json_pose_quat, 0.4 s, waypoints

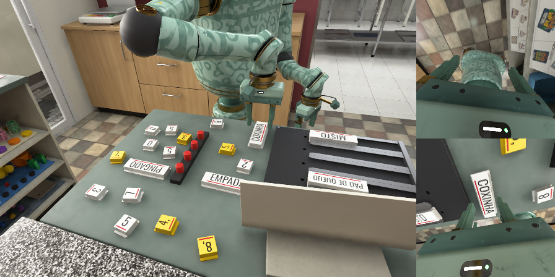R 333 -260 912, 1 0 -100, -90 -43 -1, 50. L 345 44 734, 0 0 -100, 0 -100 0, 110. Base. Camera 683 -794 1312, -60 55 -58, 71 70 -6
{"right": {"position": [0.333, -0.260, 0.912], "rotation": [0.004, -0.845, 0.535, -0.003], "gripper": 0.050}, "left": {"position": [0.345, 0.044, 0.734], "rotation": [0.000, -1.000, 0.000, 0.000], "gripper": 0.110}, "base": [0.000, 0.000, 0.000]}

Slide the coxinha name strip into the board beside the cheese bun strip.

{"right": {"position": [0.333, -0.259, 0.883], "rotation": [0.005, -0.845, 0.535, -0.003], "gripper": 0.010}, "left": {"position": [0.345, 0.044, 0.733]}}
